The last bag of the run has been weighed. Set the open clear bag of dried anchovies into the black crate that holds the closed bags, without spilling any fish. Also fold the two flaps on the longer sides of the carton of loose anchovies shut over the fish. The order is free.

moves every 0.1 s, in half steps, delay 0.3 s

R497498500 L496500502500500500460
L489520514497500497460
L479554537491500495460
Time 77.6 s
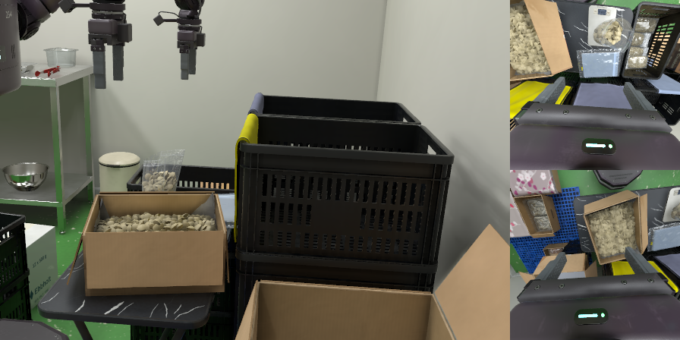C517 R428549550500600500506500600110e355471526 L456560669500600500506500600110e387481701

L471576552489500495500
L468582555487500493460
L468582555488500492468e476566590
L468580552488500492500e472576586
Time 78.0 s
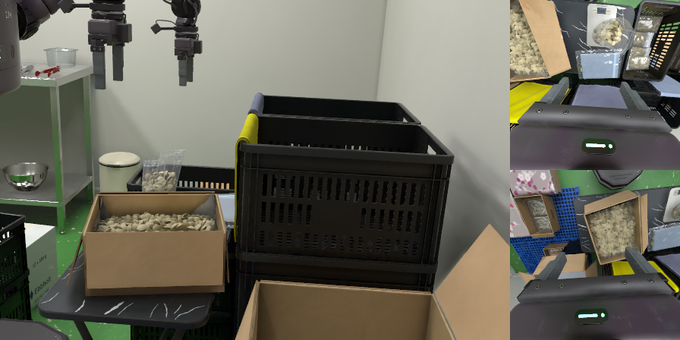C517 R428549549500600500506500600110e355471526 L453567674502600496506503600089e385483709

R497500500 L469578551487500493500e467578576
L469578551487500493500e463576566
L469580553488500492500e457574558
L469580553488500492500e453562547
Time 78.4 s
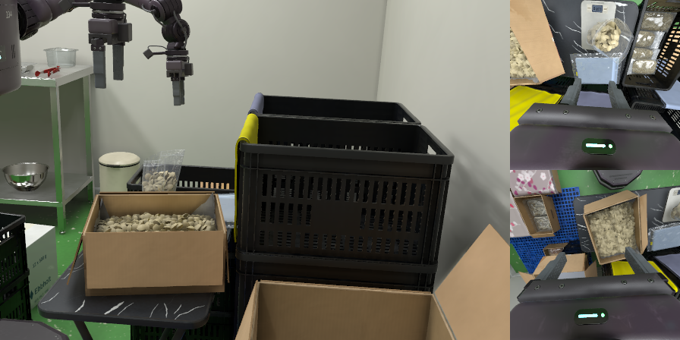C517 R428548550500600500506500600110e355471526 L446586685507599487507512599050e379497729

L469580551490500493500e456558538
L469578551490500493500e453554535
L469578551488498492500
L469578551488498492500
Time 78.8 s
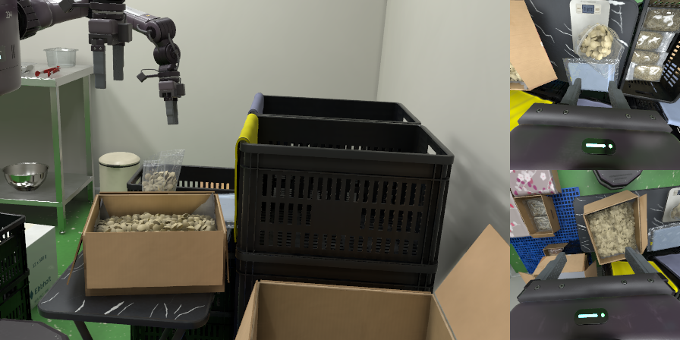C517 R428549550500600500506500600110e356471526 L441601696512597479508520598050e369512743

L479558537491500495500
L488524516
R498500496
hold
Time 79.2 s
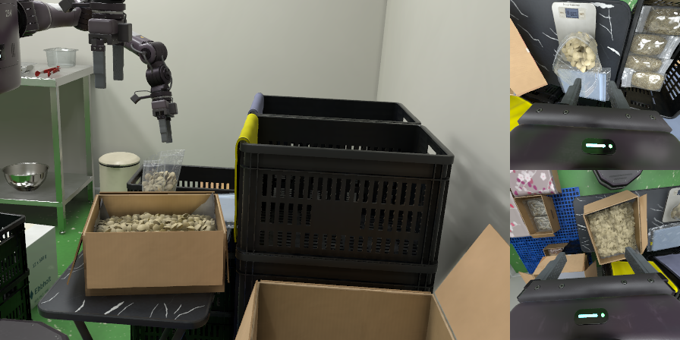C517 R428548550500600500506500600110e356471526 L435619707517594471508528596050e358522749

hold
L499498499
hold
hold
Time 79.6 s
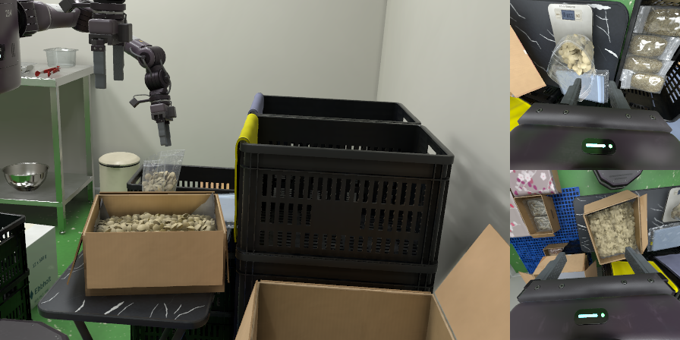C517 R428549550500600500506500600110e356471526 L433623709518594470509529595050e356523750

hold
hold
hold
hold
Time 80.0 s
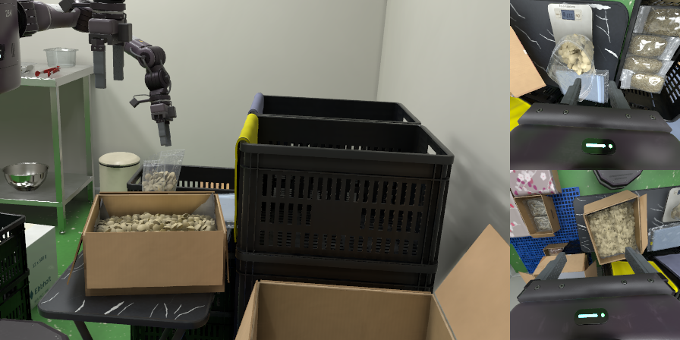C517 R428548550500600500506500600110e356471526 L433623709518594469509529595050e356523750

hold
L501516493
L505534486
L507542484500502500500
L507540484
L507540484
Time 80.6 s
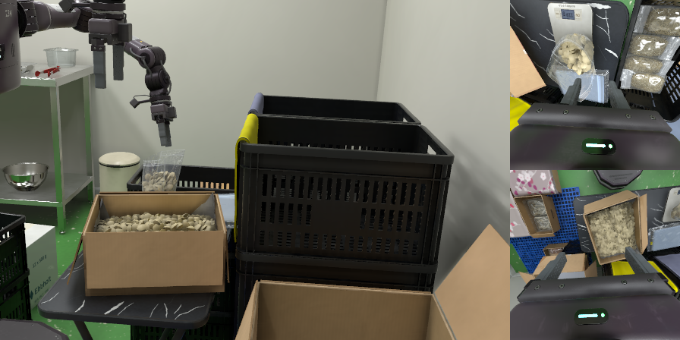C517 R428548550500600500506500600110e356471526 L434624709518594469509529595050e357524750

L505536486
L501520490
hold
L499498499
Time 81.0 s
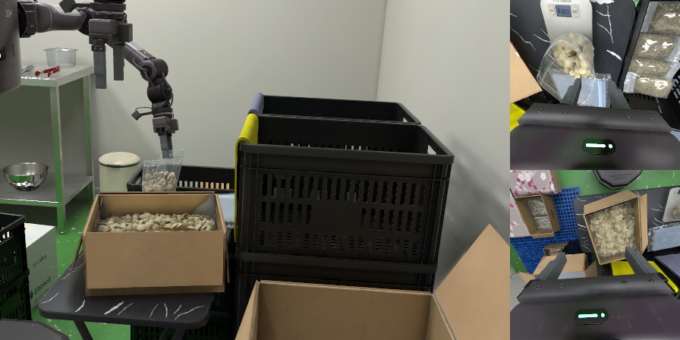C517 R428549550500600500506500600110e356471526 L436632706517594469510530595050e364526747

L497498500500500500495
hold
hold
hold
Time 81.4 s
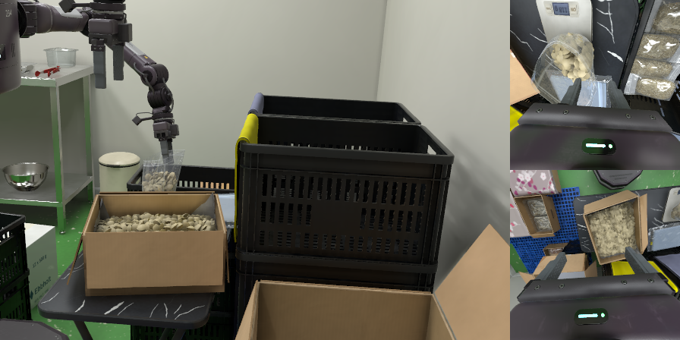C517 R428548550500600500506500600110e356471526 L436636705518594469510529595050e365527746

L497498497501500499495
hold
L499498499500500500495
hold
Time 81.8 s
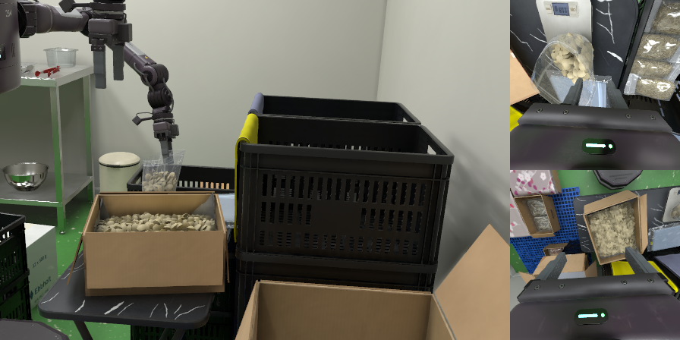C517 R428548550500600500506500600110e356471526 L436637705517594469510529595045e365527746

L499498499500500500495
hold
L497498500500500500495
L497498500
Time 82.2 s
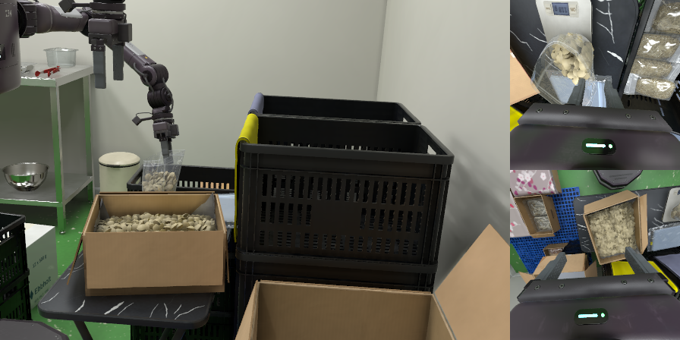C517 R428548550500600500506500600110e356471526 L436637705518594469510529595035e365527746

L499498499500500500495
hold
L499498499500500500495
hold
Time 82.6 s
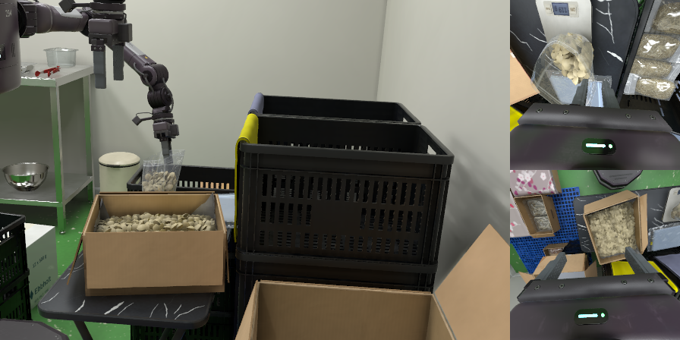C517 R428548550500600500506500600110e356471526 L436637705518594469510529595025e365527746

L497498497500500500495
hold
L497498500501500499497
L497498500
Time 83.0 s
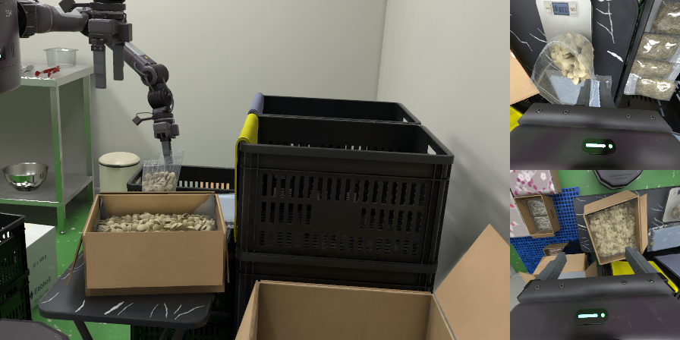C517 R428549550500600500506500600110e356471526 L436637705518594469509529595015e365527746

L499498499500500500497
hold
hold
hold
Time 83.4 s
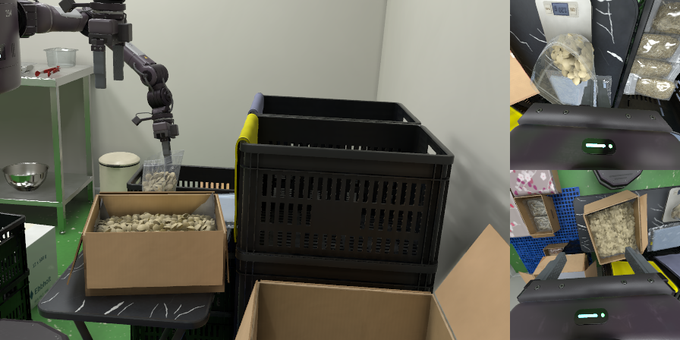C517 R428548550500600500506500600110e356471526 L436637705518594470510529595005e365527746

hold
hold
L496496499
hold
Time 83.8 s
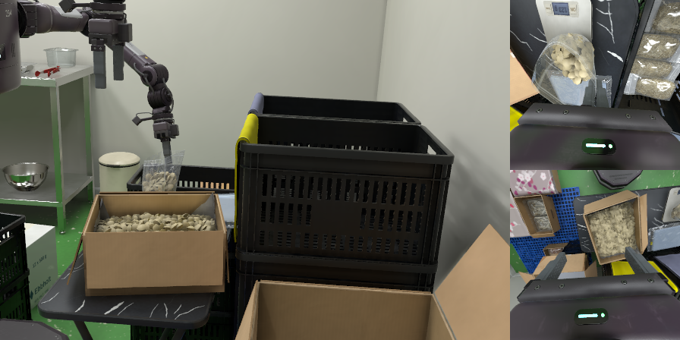C517 R428549550500600500506500600110e356471526 L436637705518594470510529595001e365527746

L497496500500500500504
hold
L499498499
hold
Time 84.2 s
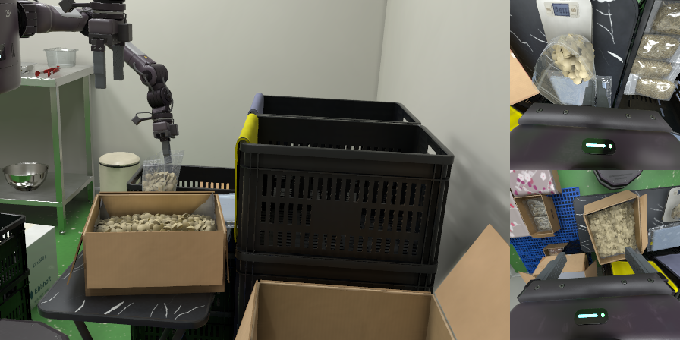C517 R428548550500600500506500600110e356471526 L436636705518594469510529595001e365527746

hold
hold
hold
L497484492507498498500
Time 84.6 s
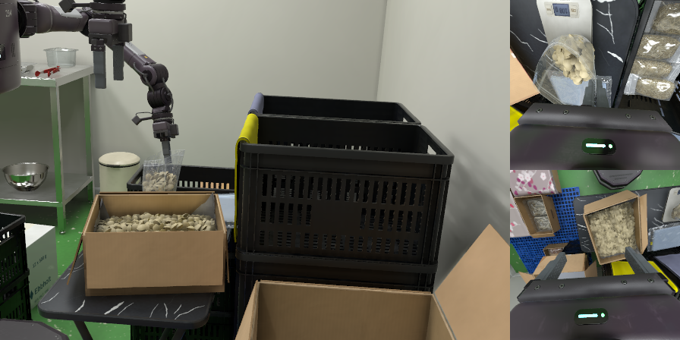C517 R428548550500600500506500600110e356471526 L436636705517594469510529595001e365527746

L495470482513494498500
L496464477516494498500
L497464480516494498500
L497460486516496498500
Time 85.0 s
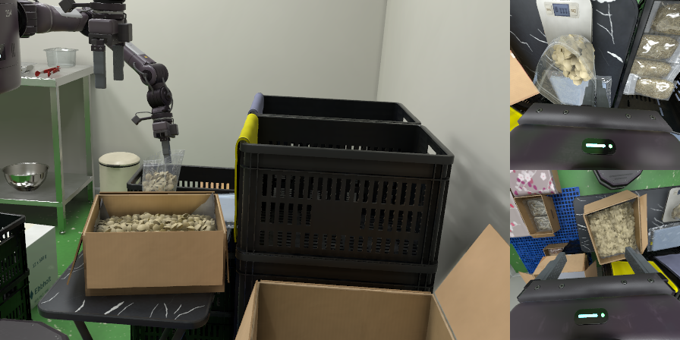C517 R428549550500600500506500600110e356471526 L436635704518594471509527596001e365527746

Re507502504 L497458492517498499500e515480492
L498454496516498501500e518480490
L499452499516500501500e514480491
L496452502516500498500e510480493
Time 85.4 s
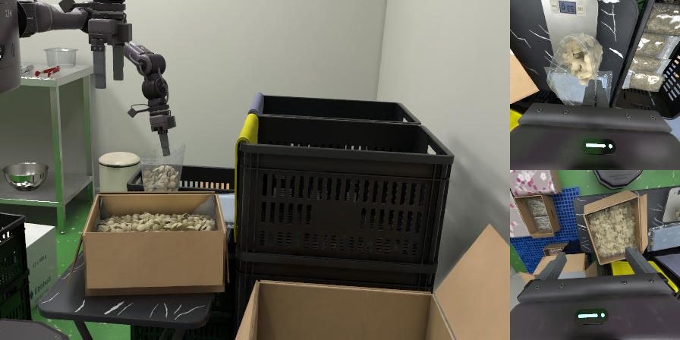C517 R428549550500600500506500600110e356471526 L435628700520596483505516599001e365524746

L497454503516500498500
L499468501
hold
L497498500
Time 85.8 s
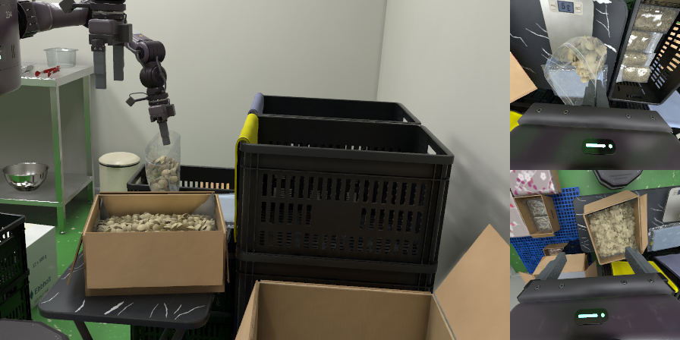C517 R428549550500600500506500600110e356472526 L435618700521598495505504600001e367520745

hold
hold
hold
L497498497
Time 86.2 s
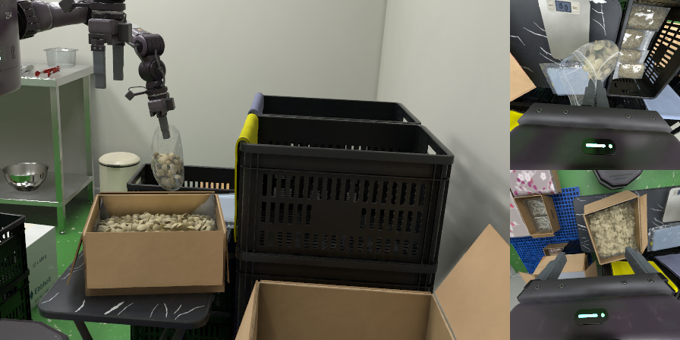C517 R428548550500600500506500600110e356472526 L435614700521598499505500600001e367518745

hold
hold
L499498499
hold
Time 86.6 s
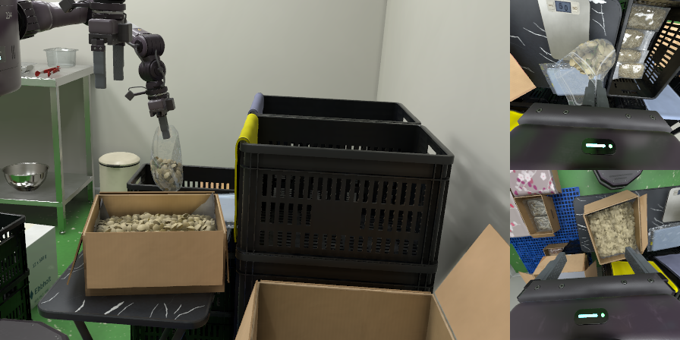C517 R428549550500600500506500600110e356472526 L435614700521598499505501600001e367518745

hold
hold
hold
hold
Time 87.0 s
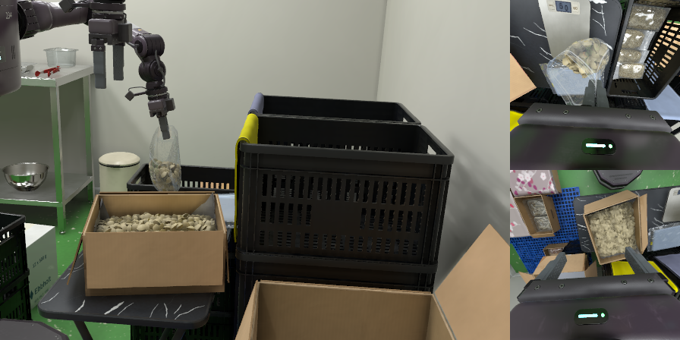C517 R428549550500600500506500600110e356472526 L435614700521598498505501600001e367518745

hold
hold
hold
hold
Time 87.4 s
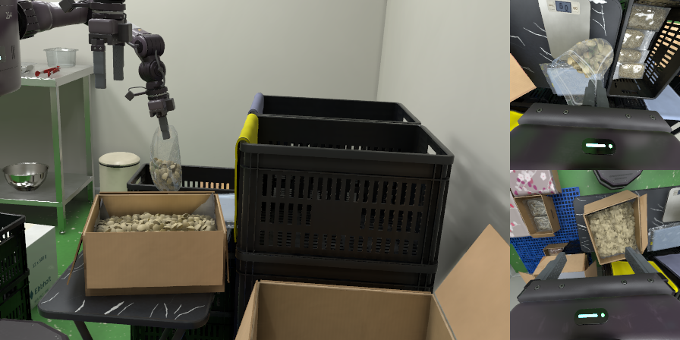C517 R428548550500600500506500600110e356472526 L435614700521598498505501600001e367518745

hold
L501498537500488500500
L507496578500478500500
L509496593500474500500
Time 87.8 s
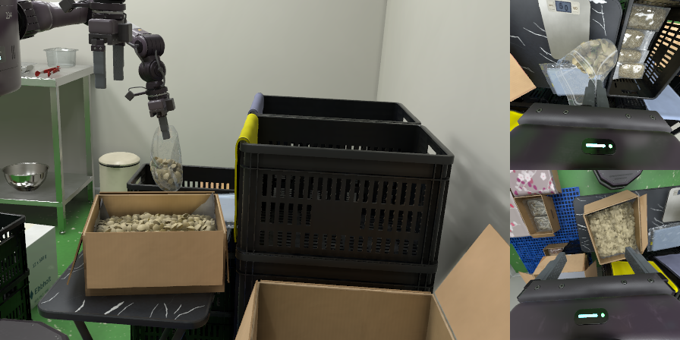C517 R428549550500600500506500600110e356472526 L435614700521598498505501600001e367518745

L509496593500474500500
L509496590500474500500
L509496590501472499500e490500505
L509496590503472500500e496496502
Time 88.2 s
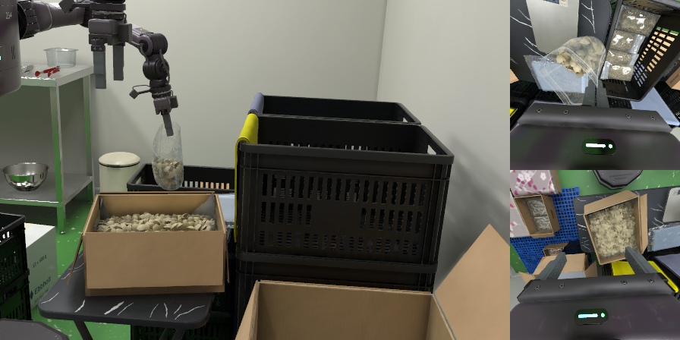C517 R428549550500600500506500600110e356472526 L437614713521598501491501600001e362520747

L509496590503474500500e500498500
L508496587500474500500e504502498
L507502583500474500500e508502497
L505514573501474499500e518502492
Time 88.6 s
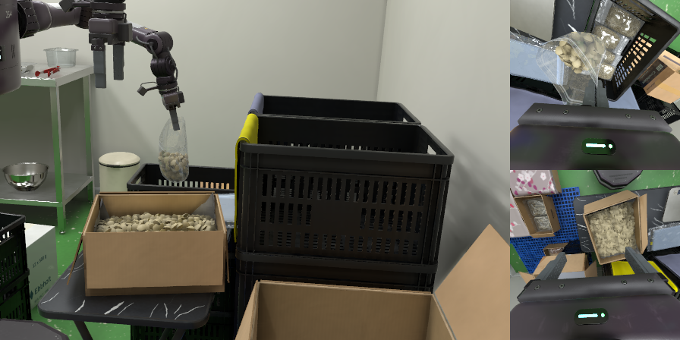C517 R428548550500600500506500600110e356471526 L439614734520598506471500596001e358520749

L505524562501474499500
L504534548500484500500
L504544537
L501556525
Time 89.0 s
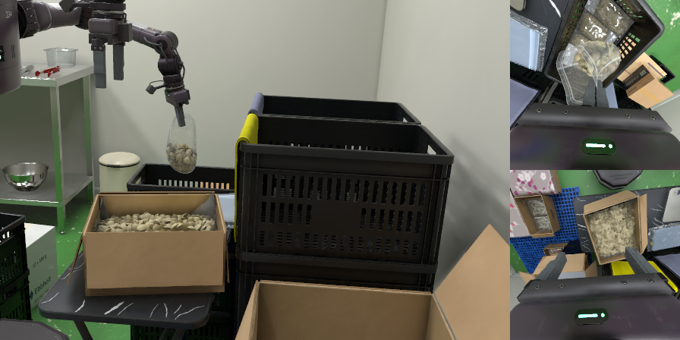C517 R428548550500600500506500600110e356471526 L441616752518598510453500588001e359521749

L498566517501500499500
L499572510
L499576507
L497578506
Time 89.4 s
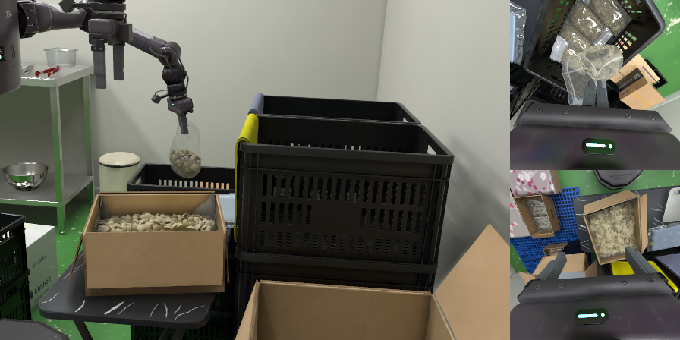C517 R428549550500600500506500600110e356471526 L443626762517598511447500585001e364524747

L497578506
L499576507
L499574504
L497566503
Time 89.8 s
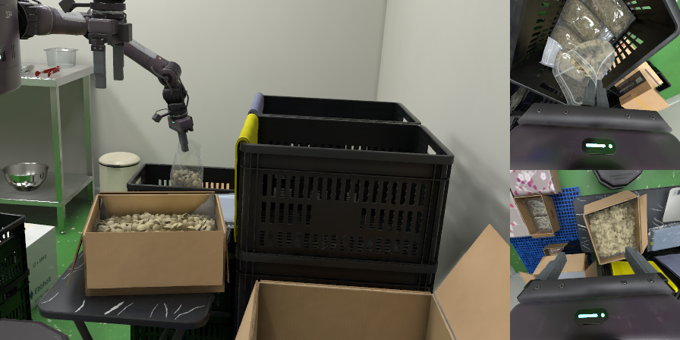C517 R428548550500600500506500600110e356471526 L443641764517598511447500585001e370532743

L497556503
L499544501
L497536497
L497534497
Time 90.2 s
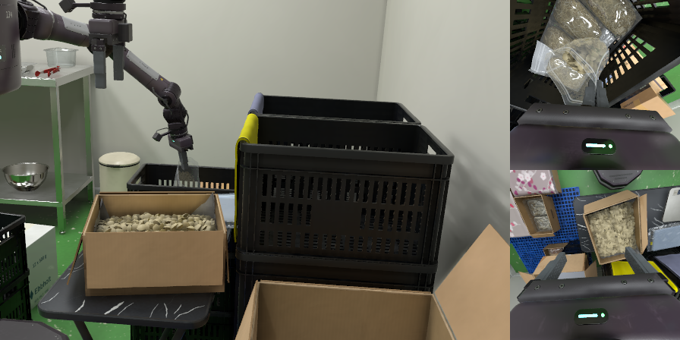C517 R428548550500600500506500600110e356471526 L443660765517598511447500585001e376543736

L497532500
L497520497
hold
hold
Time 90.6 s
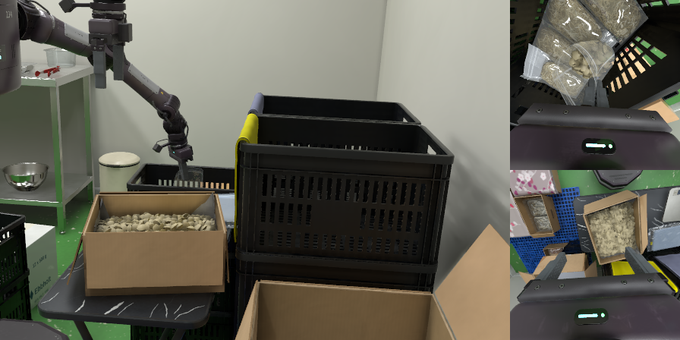C517 R428548550500600500506500600110e356471526 L443669766518598511447500585001e379553729

hold
hold
hold
L497494497
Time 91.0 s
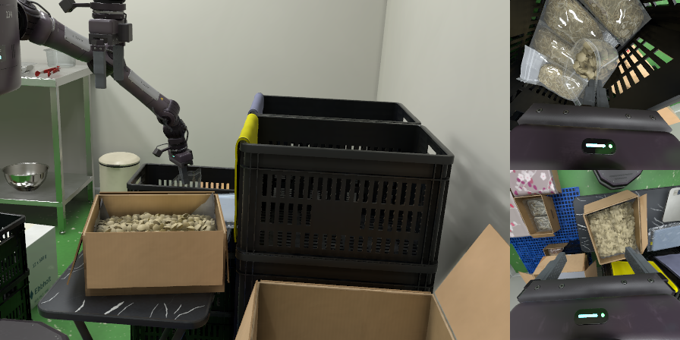C517 R428548550500600500506500600110e356471526 L443673766518598511447500585001e379556726

hold
hold
hold
hold
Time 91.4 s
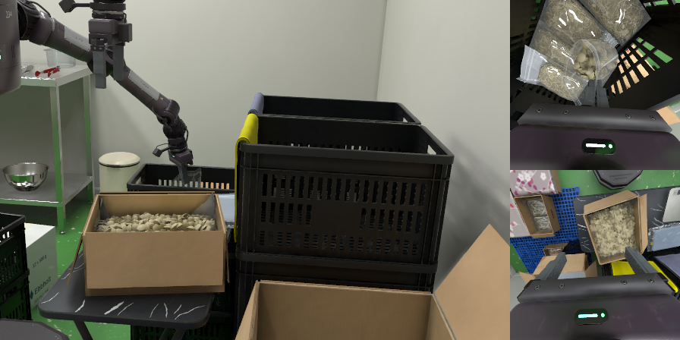C517 R428548550500600500506500600110e356471526 L443673766518598511447500585001e379556726

hold
L496496499500500500529
hold
hold
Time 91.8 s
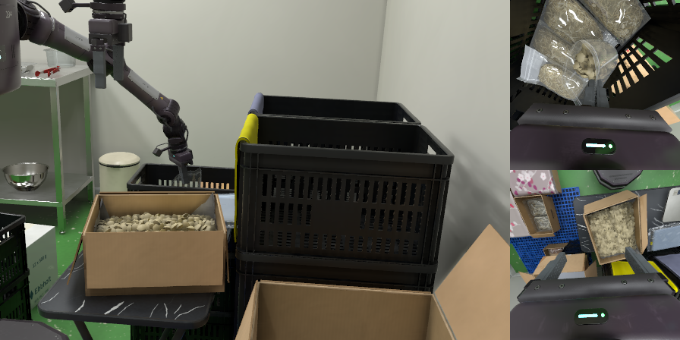C517 R428548550500600500506500600110e356471526 L443673766518598511447500585001e379556727

hold
hold
hold
L496482496
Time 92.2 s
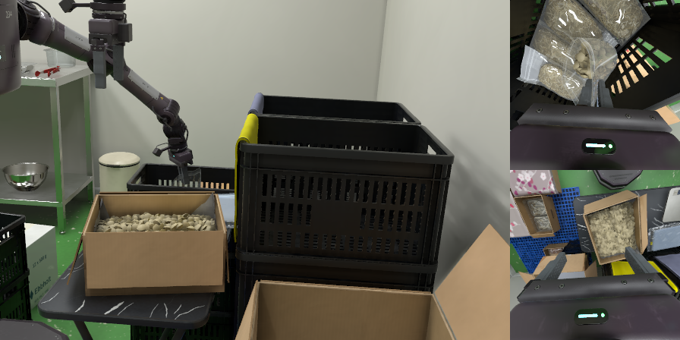C517 R428548550500600500506500600110e356471526 L443673766518598511447500585010e379556727

L491456495
L488436492
L486432489e480436544
L487426491
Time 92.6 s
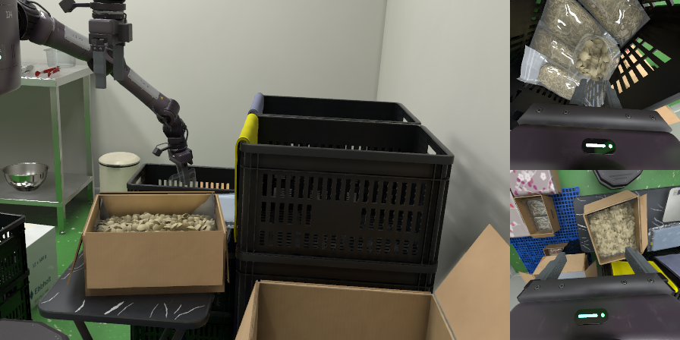C517 R428549550500600500506500600110e356471526 L443672766518598511447500585030e379554728

L490412493
L493400496
L493396496
L494418497
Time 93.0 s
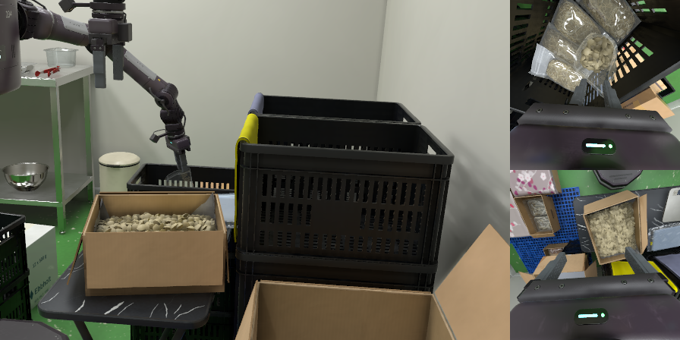C517 R428548550500600500506500600110e356471526 L441658764518598511447500585030e373540739

L496462499
L499492499
hold
hold
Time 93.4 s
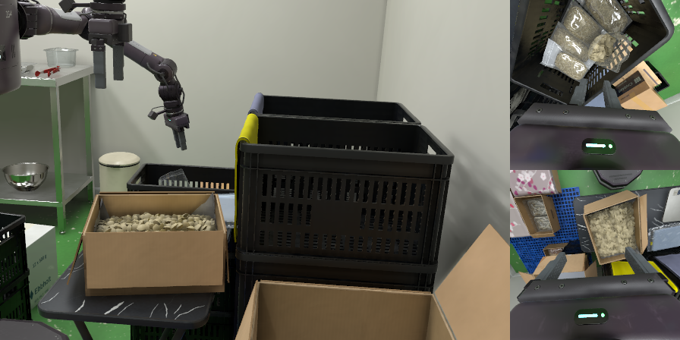C517 R428548550500600500506500600110e356471526 L439637764518598511447500585030e363529747

hold
hold
hold
hold
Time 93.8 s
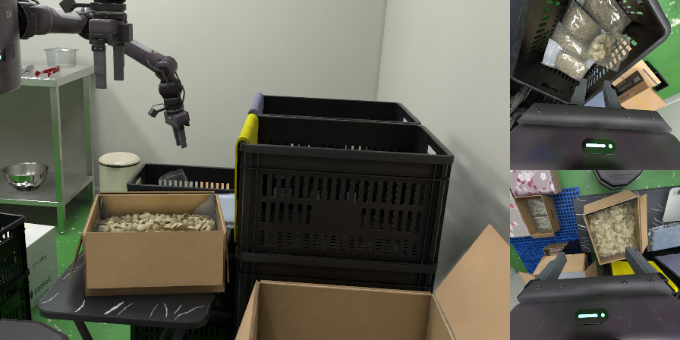C517 R428549550500600500506500600110e356471526 L440637764518598511447500585030e363529747

hold
hold
hold
hold
